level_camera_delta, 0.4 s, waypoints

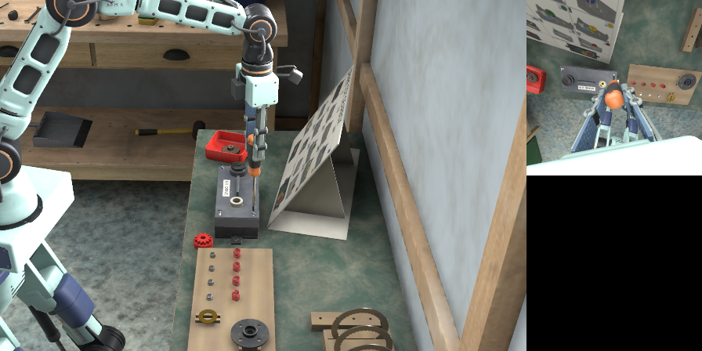R 3 800 1300, 0 100 -1, 37 0 -93, 32. Base. Camera 1051, 1 56 83, 100 -3 0

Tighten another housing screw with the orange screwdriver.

R503501499501394501490 B500500500
